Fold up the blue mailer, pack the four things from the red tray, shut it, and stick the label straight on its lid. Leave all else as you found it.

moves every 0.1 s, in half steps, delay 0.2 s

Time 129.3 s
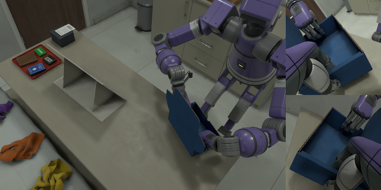C551 R557763437500600500535500406005t515522623i521542623m505543623r488547620e533727530 L579762389500600500544500410005t515465624i521445625m504444625r487444622e651731394

hold
B500499500
B500497501
B499494502
B499492502
B499491503
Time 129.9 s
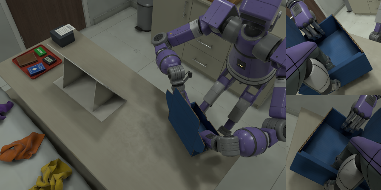C551 R557763437500600500535500406005t515522623i521542623m505543623r488547620e532727531 L579762389500600500544500410005t515465624i521445625m504444625r487444622e650731395

B499490503
B499488504
B499485504
B498483505
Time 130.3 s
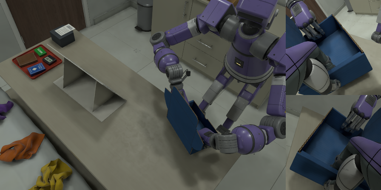C551 R555763440500600500536500407005t515522623i521542623m505543623r488547620e529727533 L577762392500600500545500411005t515465624i521445625m504444625r487444622e648731399

B498482505
Lt501484494i499508497m500504499 B498481506
B498480506
R500500500 B498477507
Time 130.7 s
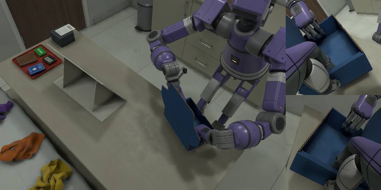C551 R551763445500600500537500407005t515522623i521542623m505543623r488547620e524727537 L574762398500600500547500412005t515465624i521445625m504444625r487444622e645731405

B498476507
B498475507
B497473508
B497471509
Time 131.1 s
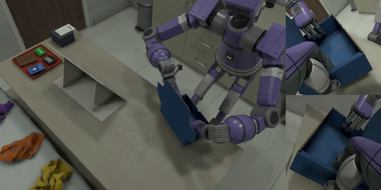C551 R546763451500600500539500408005t515522623i521542623m505543623r488547620e517727543 L570762404500600500548500413005t515465624i520445625m503444625r487444622e641731413

B497471509
B497469509
B497468509
B497467510
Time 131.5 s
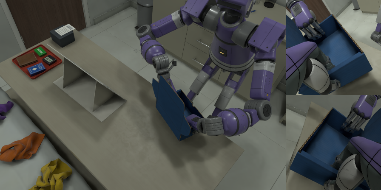C551 R539763459500600500542500409005t515522623i521542623m505543623r488547620e508727549 L564762413500600500551500414005t515465624i520445625m503444625r487444622e636731423

B497466510
B497465510
B496464510
B496463511
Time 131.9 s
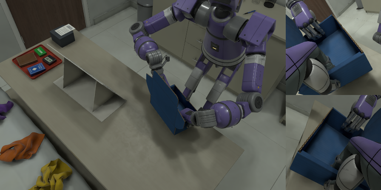C551 R531763467500600500545500410005t515522623i521542623m505543623r488547620e498727557 L558762422500600500554500416005t515465624i520445625m503444625r487444622e629731434

B496463512
B497462512
B497460512
B496460511
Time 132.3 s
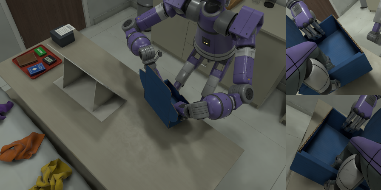C551 R524763475500600500547500412005t515522623i521542623m505543623r488547620e486727564 L552762431500600500556500417005t515465624i520445625m503444625r487444622e622731446

B496460511
B496459512
B496459513
B496458513
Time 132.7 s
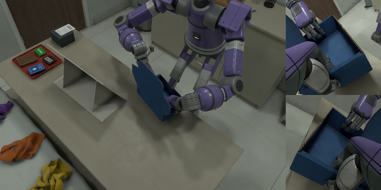C551 R513763486500600500551500414005t515522623i521542623m505543623r488547620e473727572 L543762443500600500559500420005t515465624i520445625m503444625r487444622e613731459

B496457512
B496458512
B496459512
B496458513
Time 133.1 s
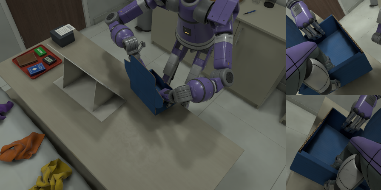C551 R502763495500600500554500416005t515522623i521542623m505543623r488547620e460727580 L533762453500600500562500422005t515465624i520445625m503444625r487444622e603731472

B497458512
B497459512
B496459512
B496459512
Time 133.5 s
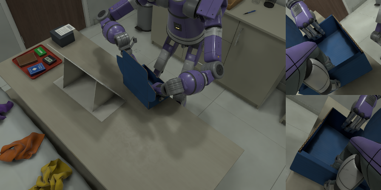C551 R491763504500600500557500418005t515522623i521542623m505543623r488547620e446727587 L524762463500600500565500424005t515465624i520445625m503444625r487444622e593731484

B496459512
B496461512
B496460512
B497461512
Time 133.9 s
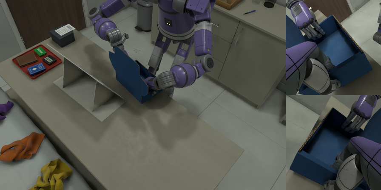C551 R482763511500600500559500420005t515522623i521542623m505543623r488547620e432727593 L516762471500600500567500426005t515465624i520445625m503444625r487444622e583731496

B497462511
B496463511
B496464511
B497465510
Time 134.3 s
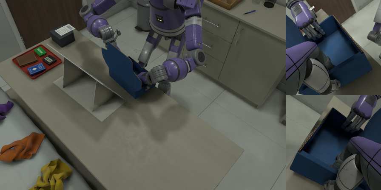C551 R471763518500600500562500422005t515522623i521542623m505543623r488547620e419727599 L507762479500600500570500429005t515465624i520445625m503444625r487444622e573731507

B497466510
B497467510
B497468510
B497469509
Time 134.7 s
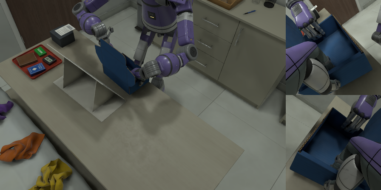C551 R462763524500600500565500424005t515522623i521542623m505543623r488547620e407727604 L499762487500600500572500431005t515465624i520445625m503444625r487444622e564731516

B497471508
B497472508
B497474508
B498474508
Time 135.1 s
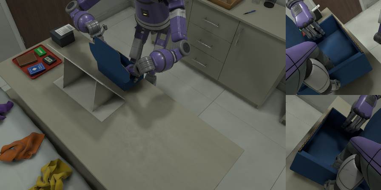C551 R454763530500600500566500425005t515522623i521542623m505543623r488547620e397727607 L491762493500600500574500433005t515465624i520445625m503444625r487444622e556731524

Lt503484495m501504498 B498476507
B498478506
B498480506
B498481506
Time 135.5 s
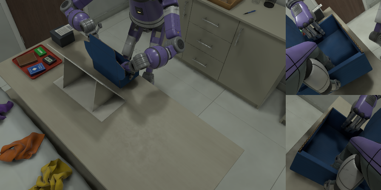C551 R447763534500600500568500427005t515522623i521542623m505543623r488547620e388727610 L485762498500600500575500434005t515465624i520445625m504444625r487444622e549731530

B498483505
B498484505
B499486504
B499488504
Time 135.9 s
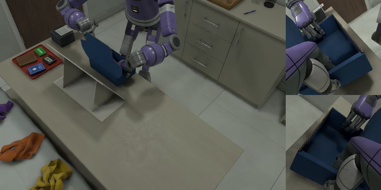C551 R442763537500600500569500428005t515522623i521542623m505543623r488547620e382727612 L481762502500600500576500435005t515465624i520445625m504444625r487444622e544731535

B499489503
B499491503
B499493502
B499495501
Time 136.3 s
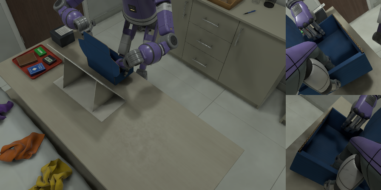C551 R438763539500600500570500429005t515522623i521542623m505543623r488547620e378727613 L478762504500600500577500436005t515465624i520445625m504444625r487444622e541731538

B500497501
hold
hold
hold
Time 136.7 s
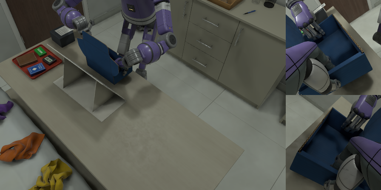C551 R438763539500600500570500429005t515522623i521542623m505543623r488547620e377727614 L477762504500600500577500436005t515465624i520445625m504444625r487444622e540731538

hold
R500514502 L502514502
R502528502 L504528504500498500500
R504534502500498500500 L504534504
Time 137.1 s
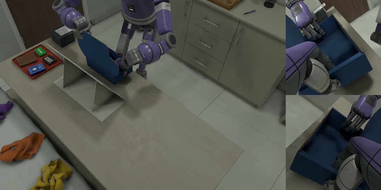C551 R438764539500600500570500429005t515523623i521542623m505543623r488547620e377728614 L477763504500600500577500436005t515465624i520445625m504444625r487444622e540732539

R504532502 L504532502
R500528500 L500528500
R500522500 L500524500
R500516500 L500516500
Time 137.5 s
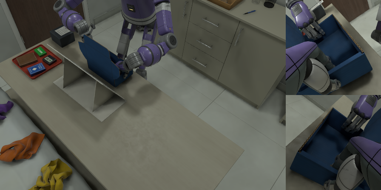C551 R438771539500600500571500430005t515523623i521542623m505543623r488547620e378730615 L478770505500600500578500437005t515465624i520445625m504444625r487444622e541734541

R500510500 L500508500
L500504500
hold
hold
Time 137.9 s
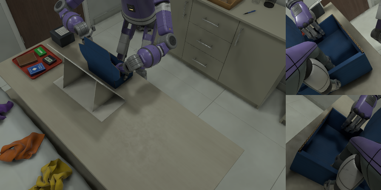C551 R438773539500600500571500429005t515523623i521542623m505543623r488547620e378731616 L478772505500600500578500437005t515465624i520445625m504444625r487444622e541735541

Rt501506499i499498499m500497498 Lt501491497i500503499m500502499r500502499
Rt499500500i500501500m500499500 Lt499500500i500500501m500500501r500500501
Rt500499500m500501500r500501500 Lt500501500i500499500m500499500r500499500
Rt500499500i501501501m500502500r500502500 Lt500501500i500498500m500498500r500498500
Rt500498500i500502501m500503500r500503500 Lt500502500i500498499m500498499r500497499
Rt500497500i500503501m500503500r500504500 Lt500502500i500497500m500497500r500497500
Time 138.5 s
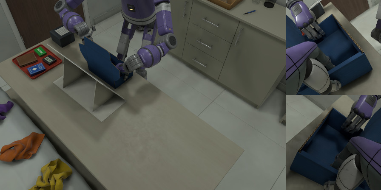C551 R438773539500600500571500429009t515521623i521544623m504545623r488548620e378731616 L478772505500600500578500437008t515467624i520444626m504443625r487443622e541735541

Rt500494500i501514502m500512500r500512501 Lt500508500i500491500m500491500r500491500
Rt500491501i501523502m500524502r500516501 Lt500510500i500488500m500488500r500490500
Rt500488501i500528501m500527502r500519501 Lt500507500r500491500
Rt500486500i499521500m500525501r500519501
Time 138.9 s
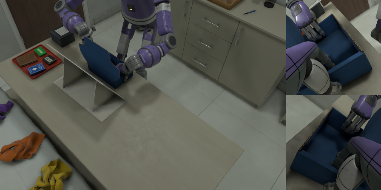C551 R438774539500600500571500429028t515515624i522557625m504558624r488560621e378731616 L478772505500600500578500437024t515474624i521435625m504434625r487434622e541735541

Rt500485500i499522500m500518500r499521501
Rt500485500i499520500m500518500r499523500
Rt500486499i500520500m500518500r500520500
Rm500516500r500516499
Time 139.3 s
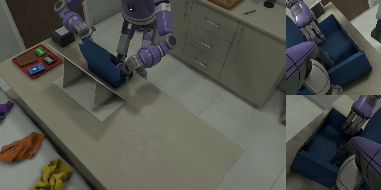C551 R438774539500600500571500429076t515496624i521587626m504587625r487586622e378731616 L478772505500600500578500437032t515477624i521430625m504429625r487429622e541735541

Ri500507500
Ri500504500
R500476500 L500486500
R502434502t500501500r500501500 L500462502
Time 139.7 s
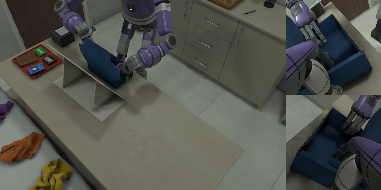C551 R438774539500600500571500429096t515488623i521602626m504602625r487602621e378731616 L478772505500600500578500437032t515477624i521430625m504429625r487429622e541735541

R495406508t500502501 L502444500500498500500
R486398519t500503501 L506438501500496500500
R472412535 L512446499500490500500
R456424551 L518456498500484500500
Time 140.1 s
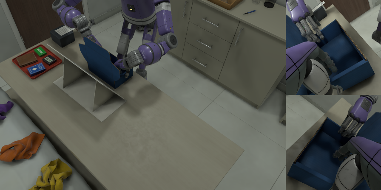C551 R437757541500600500571500429096t515490624i521601626m504602625r487603621e375725614 L478762505500600500579500438032t515477624i521430625m504429625r487429622e542732539

R443442562502502500500 L522470498502480500500
R432454565502506500500 L523480496502478500500
R423464562502516498500 L523484495500478500500
R420478553502526498500 L521488496500480500500
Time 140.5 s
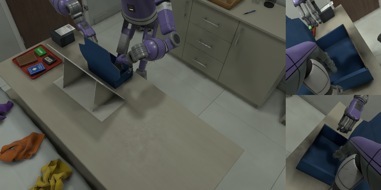C551 R425743553499600499569500428095t515491624i521601626m504602625r487603621e366715628 L483755505500600500587500450032t515477624i521430625m504429625r487429622e547731540

R416488545500532500500 L521490494500478500500
R419494537500536500500 L523492495500478500500
R424498532502536500500 L523496496500478500500
R424500530502538500500 L523494495500478500500
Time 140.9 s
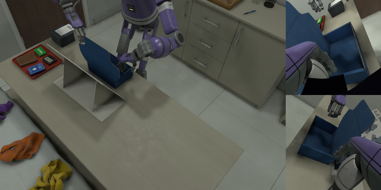C551 R406739564500600500549500413095t515491624i521601626m504602625r487603621e363702649 L488752503500600500594500466032t515477624i521430625m504429625r487429622e553732542

R423500526500538500500 L523496495500480500500
R419500521500536500500 L523494496500480500500
R416500517500536500500 L521496496500478500500
R415500509500536500500 L521494494500478500500
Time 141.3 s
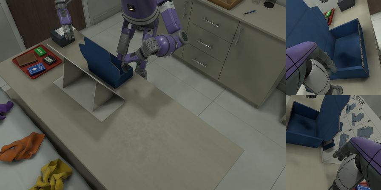C551 R389739569500600500523500403095t515491624i521601626m504602625r487603621e365686663 L493751503500600500598500481032t515477624i521430625m504429625r487429622e559732545

R409502502500538502500 L523496495500478500500
R406504497500538502500 L523494495500478500500
R404502493500536502500 L521496496500480500500
R404502491500536500500 L521494496500480500500
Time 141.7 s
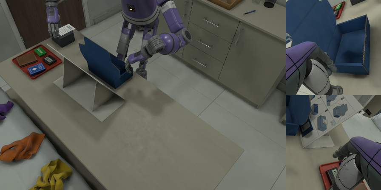C551 R370740569500600500496500400095t515491624i521601626m504602625r487603621e366680667 L497750501500600500600500498032t515477624i521430625m504429625r487429622e564732548

R404502491500536500500 L523496495500478500500
R404502493500538502500 L523494495500478500500
R406502493502538502500 L523494496500480500500
R404502493502538500500 L523494496500478500500
